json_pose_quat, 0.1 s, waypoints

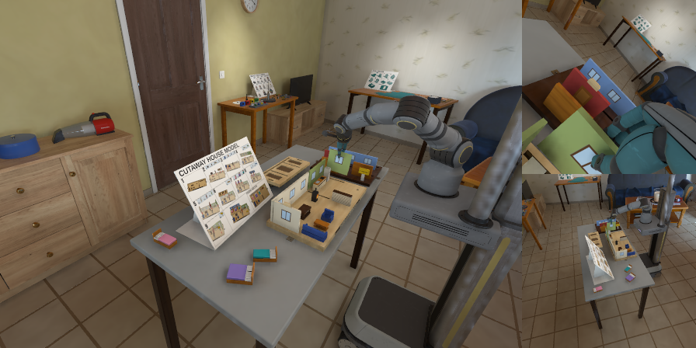R 471 -83 142, 5 -1 -100, 3 -100 2, 3, tips 13 31 104, 20 48 105, 6 47 105. Base. Camera 111 1105 637, 51 -73 -46, -81 -58 2
{"arm": {"position": [0.471, -0.083, 0.142], "rotation": [0.008, 1.000, 0.015, 0.024], "gripper": 0.003, "thumb": [0.013, 0.031, 0.104], "index": [0.020, 0.048, 0.105], "middle": [0.006, 0.047, 0.105]}, "base": [0.000, 0.000, 0.000]}

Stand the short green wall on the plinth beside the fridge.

{"arm": {"position": [0.471, -0.084, 0.107], "rotation": [0.007, 1.000, 0.015, 0.024], "gripper": 0.000, "thumb": [0.014, 0.042, 0.100], "index": [0.019, 0.043, 0.103], "middle": [0.005, 0.041, 0.103]}}
